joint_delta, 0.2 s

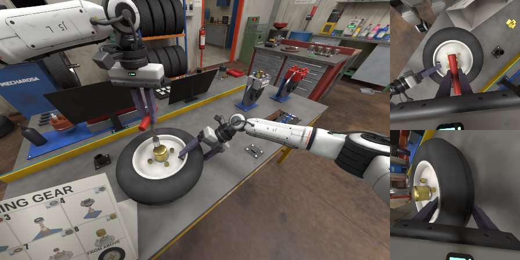R joints 73 29 -92 77 -61 51 24, 497 18 877, -9 70 -71, 9 -71 -70, 94. L joints 111 30 -95 84 -72 99 -132, 493 150 1098, -3 1 -100, 12 99 1, 21. Torso joints 391. Base. Head 0 43. Camera 153 0 1365, 73 0 -68, 0 -100 0

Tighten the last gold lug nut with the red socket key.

R498500500500499498497490 L482498497451471499388479 T501 B500500500
